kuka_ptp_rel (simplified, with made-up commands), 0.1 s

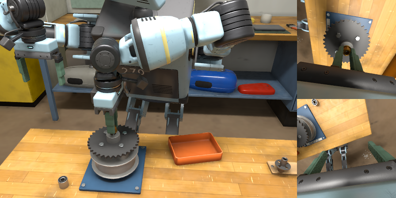R joints 141 52 -79 115 112 -107 67, 429 -238 1024, 0 1 -100, 1 -100 -1, 110. L joints 151 9 -110 89 -61 77 166, 497 -1 936, -1 0 -100, 100 8 -1, 18. Torso joints 320. Base. Camera 1024 226 1344, -85 -20 -49, -23 97 0

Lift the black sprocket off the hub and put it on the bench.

L: PTP_REL {A1 0.03, A2 0.01, A3 0.05, A4 0.00, A5 0.02, A6 0.06, A7 0.01}
L: GRIP(0.0)
